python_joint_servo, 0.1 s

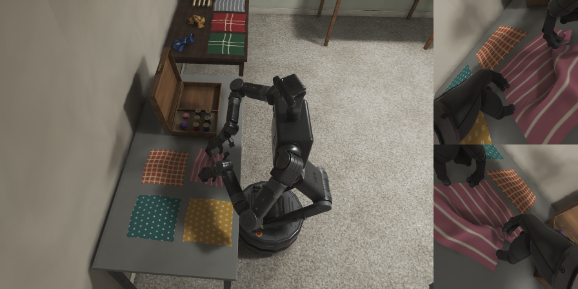R joints 70 39 -96 123 30 -74 79, 399 -73 830, -2 0 -100, 97 26 -2, 45, tips 15 17 125, 24 77 125, 6 77 125, -10 40 66, -21 39 60. L joints 38 38 -54 121 26 -81 47, 424 115 831, -2 0 -100, -97 26 2, 40, tips 15 -19 124, 23 -74 125, 7 -74 125, -10 -41 66, -22 -39 59. Torso joints 294. Base. Camera 285 1045 2336, 6 -62 -78, -100 -7 -2
right.servo_j([1.230, 0.673, -1.673, 2.142, 0.522, -1.286, 1.377])
right.gripper.move(0.045)
right.move_thumb(0.015, 0.017, 0.125)
right.move_index(0.024, 0.077, 0.125)
right.move_middle(0.006, 0.077, 0.125)
right.move_ring(-0.010, 0.040, 0.066)
right.move_little(-0.021, 0.039, 0.060)
left.servo_j([0.655, 0.668, -0.950, 2.104, 0.453, -1.407, 0.826])
left.gripper.move(0.040)
left.move_thumb(0.015, -0.019, 0.124)
left.move_index(0.023, -0.074, 0.125)
left.move_middle(0.007, -0.074, 0.125)
left.move_ring(-0.010, -0.041, 0.066)
left.move_little(-0.022, -0.039, 0.059)
torso.move(0.294)
base.move(0.000, 0.000, 0.000)

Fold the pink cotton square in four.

right.servo_j([1.239, 0.666, -1.668, 2.138, 0.536, -1.294, 1.371])
right.gripper.move(0.054)
right.move_thumb(0.015, 0.012, 0.124)
right.move_index(0.024, 0.082, 0.125)
right.move_middle(0.006, 0.082, 0.125)
right.move_ring(-0.010, 0.040, 0.065)
left.move_thumb(0.015, -0.018, 0.124)
left.move_little(-0.022, -0.039, 0.060)
